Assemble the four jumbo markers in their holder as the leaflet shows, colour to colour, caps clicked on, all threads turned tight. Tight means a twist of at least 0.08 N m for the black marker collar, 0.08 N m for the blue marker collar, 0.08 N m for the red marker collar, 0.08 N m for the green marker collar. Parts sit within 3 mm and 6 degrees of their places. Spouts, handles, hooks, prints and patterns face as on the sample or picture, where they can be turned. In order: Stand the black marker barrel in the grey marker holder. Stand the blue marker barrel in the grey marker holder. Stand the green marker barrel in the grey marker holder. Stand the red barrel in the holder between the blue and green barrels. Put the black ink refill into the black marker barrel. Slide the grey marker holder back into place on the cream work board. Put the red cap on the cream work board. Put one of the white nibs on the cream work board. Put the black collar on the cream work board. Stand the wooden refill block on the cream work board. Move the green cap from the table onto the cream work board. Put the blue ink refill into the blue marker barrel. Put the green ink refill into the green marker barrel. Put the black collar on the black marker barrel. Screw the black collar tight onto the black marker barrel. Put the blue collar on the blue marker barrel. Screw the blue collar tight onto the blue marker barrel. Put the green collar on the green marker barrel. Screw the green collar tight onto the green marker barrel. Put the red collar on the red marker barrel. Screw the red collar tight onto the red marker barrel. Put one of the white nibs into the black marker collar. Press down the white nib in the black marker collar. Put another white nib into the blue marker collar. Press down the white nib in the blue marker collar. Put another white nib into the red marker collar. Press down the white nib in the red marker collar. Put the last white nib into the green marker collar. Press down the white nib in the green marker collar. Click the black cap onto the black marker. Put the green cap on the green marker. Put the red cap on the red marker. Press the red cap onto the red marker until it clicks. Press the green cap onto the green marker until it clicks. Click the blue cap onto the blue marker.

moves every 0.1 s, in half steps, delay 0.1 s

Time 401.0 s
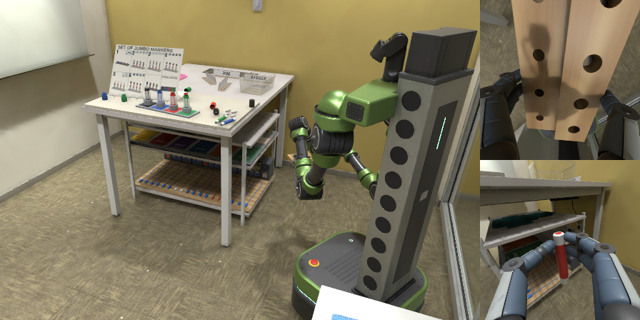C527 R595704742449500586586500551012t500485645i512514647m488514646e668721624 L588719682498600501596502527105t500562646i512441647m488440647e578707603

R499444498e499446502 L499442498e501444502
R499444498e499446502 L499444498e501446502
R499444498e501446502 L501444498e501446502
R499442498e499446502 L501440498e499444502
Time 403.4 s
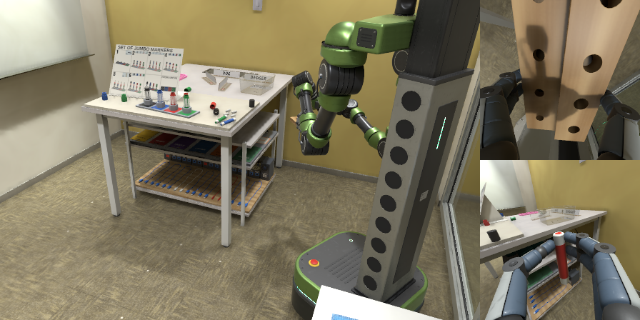C527 R595651742449500586586500551012t500485645i512514647m488514646e668667624 L588666682498600501596502527105t500562646i512441647m488440647e578654603

R499456496e500446500 L501454498e501448496
R499464496e500456500 L499462498e499458498
R499472496e500470500 L499470498e499470498
R501482498e501482502 L499480498e500482500
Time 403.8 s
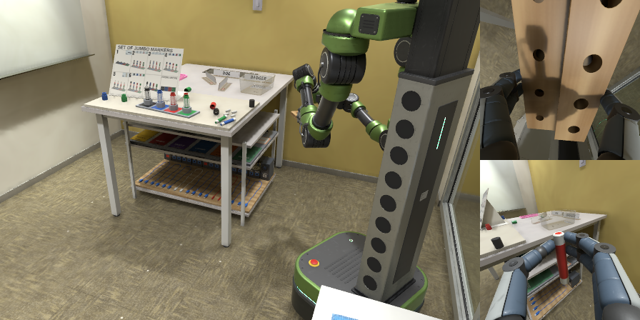C527 R595644742449500586586500551012t500485645i512514647m488514646e668658624 L588658682498600501596502527105t500562646i512441647m488440647e578645602

Rt500508498i500492497
hold
hold
hold
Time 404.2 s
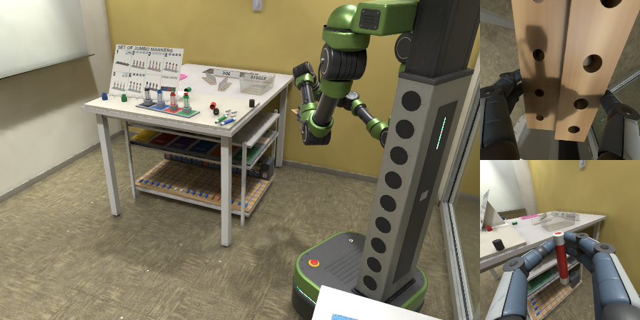C527 R595642742449500586586500551012t500485645i512514647m488514646e668656623 L588657682498600501596502527105t500562646i512441647m488440647e578643602

R499494498 L499492496
R499486498e499490502 L499484498e499488502
R499470498e499474502 L499470498e499474502
R499454496e499458502 L499452498e499456502
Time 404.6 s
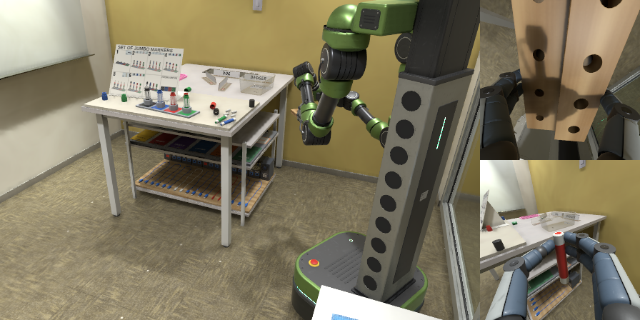C527 R595641742449500586586500551012t500484646i512513647m488514646e668656624 L588656682498600501596502527105t500562646i512441647m488440647e578643602

R499438496e499448502 L501438496e499446504
R499430496e499444504 L501428496e500440506
R501432498e499444502 L501430498e500440506
R501438498e499444502 L499436498e499442504
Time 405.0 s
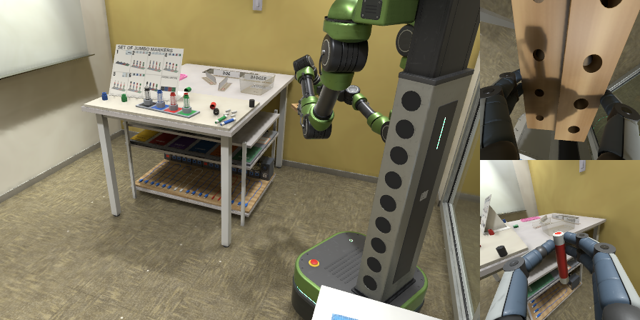C527 R595633742449500586586500551012t500484646i512513647m488514646e668648624 L588648682498600501596502527105t500562646i512441647m488440647e578635603

R501444498e499446502 L499442498e499444502
R499444498e499446502 L499444498e499444502
R499442496e499446502 L501442498e499444502
R499442496e499446502 L501440498e499444502
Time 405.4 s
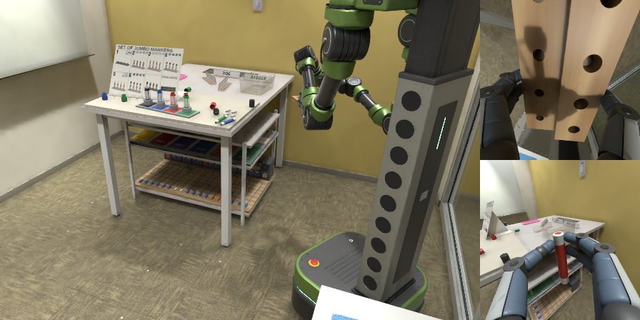C527 R595623742449500586586500551012t500484646i512513647m488514646e668639624 L588638682498600501596502527105t500562646i512441647m488440647e578626603

R499444496e499446502 L501442496e499444502
R499446498e499446502 L499442496e499444502
R499448498t500509496m500495498e501446502 L499446496e500446500
R501456498e500446500 L499454498e499448496
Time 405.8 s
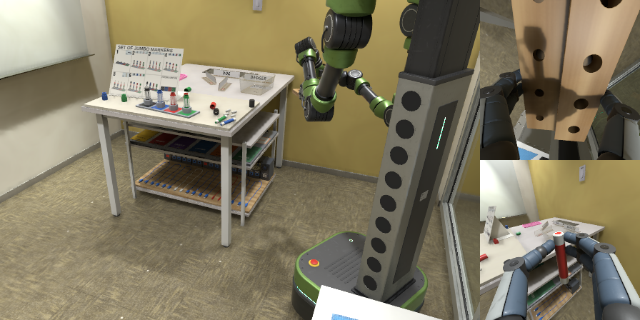C527 R595614742449500586586500551012t500484646i512513647m488514646e668631624 L588629682498600501596502527105t500562646i512441647m488440647e578617603

R501470498e500460500 L499470498e501464496
hold
hold
hold
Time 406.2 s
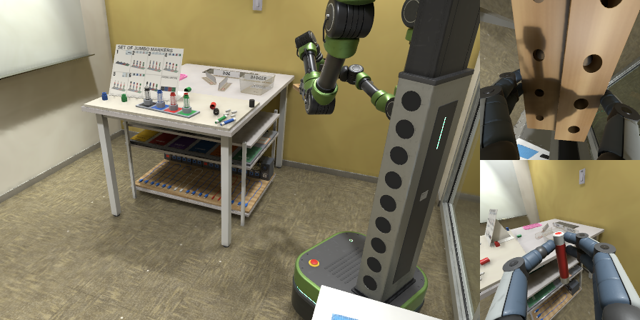C527 R595609742449500586586500551012t500485645i512514647m488515646e668623624 L588624682498600501596502527105t500562646i512441647m488440647e578610602

hold
R499496496 B502498501
B507495505
B514490509
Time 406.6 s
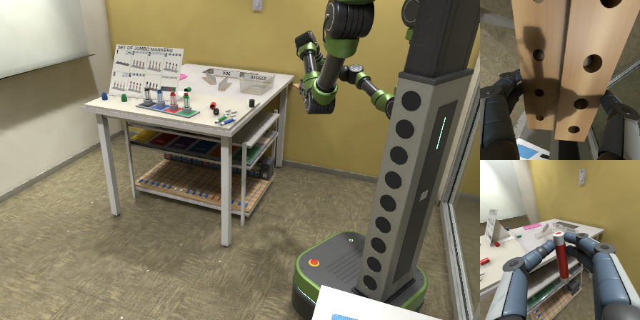C527 R595609743449500586586499551012t500485645i512514647m488515646e668623624 L588624682498600501596502527105t500562646i512441647m488440647e578610602

B521485513
B528480516
B534476520
B539472523
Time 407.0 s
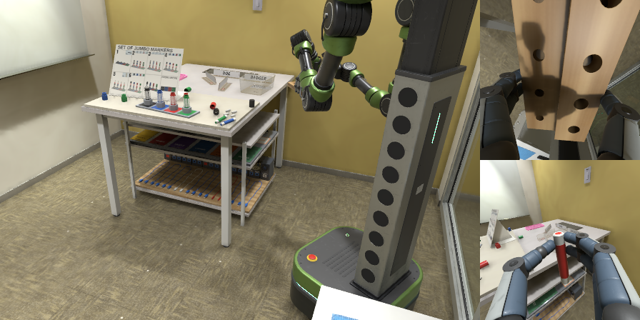C527 R587609753445500584584499555012t500485645i512514647m488515646e666623635 L582624692498600501595502531105t500562646i512441647m488441647e576610610

B544469526
B548466529
B552463531
B555461533
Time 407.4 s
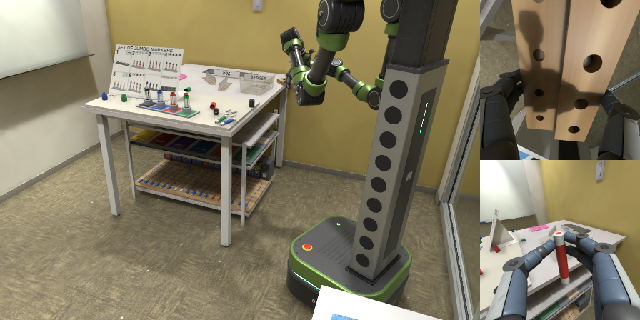C527 R571609772438500579579500562012t500485645i512514647m488515646e660623659 L572624711498600500592502538105t500562646i512441647m488440647e572610628

B557460534
B558460535
B559459536
B560459536
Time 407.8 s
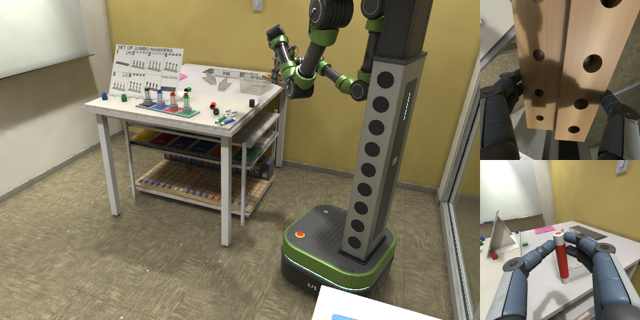C527 R549609794431500572572500569012t500485645i512514647m488515646e649623691 L556624734498600500588502548105t500562646i512441647m488441647e565610651

B559459535
B556461533
B553463532
B550465530
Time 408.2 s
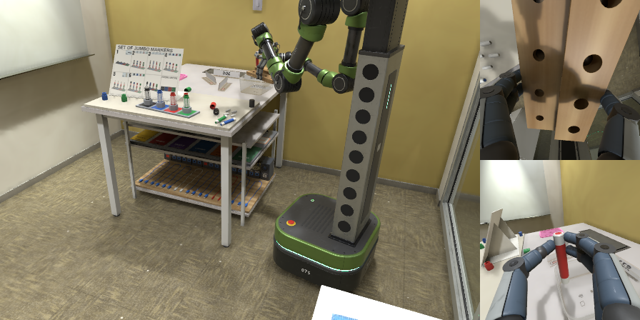C527 R524609814424500565565500576012t500485645i512514647m488515646e634623721 L537624755498600500583502556105t500562646i512441647m488441647e555610673

B546467528
B542470525
B536474522
B530478518
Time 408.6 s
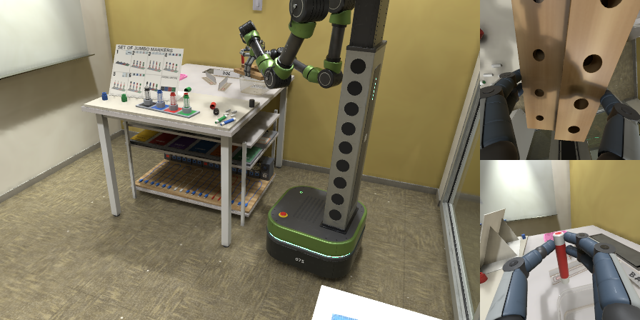C527 R504609827419500558558500581012t500485645i512514647m488515646e620623745 L521624769498600500578502563105t500562646i512441647m488441647e545610690

L503494495 B524483515
B518487511
B511492507
hold
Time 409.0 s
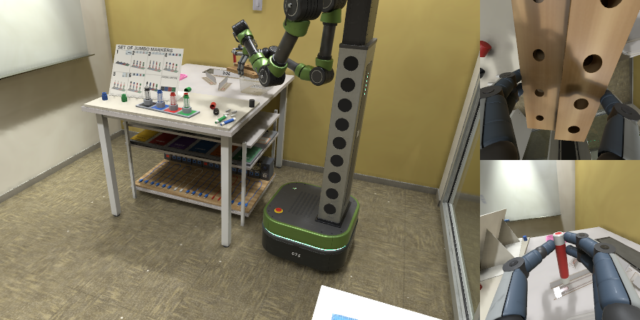C527 R493609834416500555555500584012t500485645i512514647m488515646e612623757 L513624776498600500575502566105t500562646i512441647m488441647e539610699

B501499501
B501499500
B502499501
B503498501
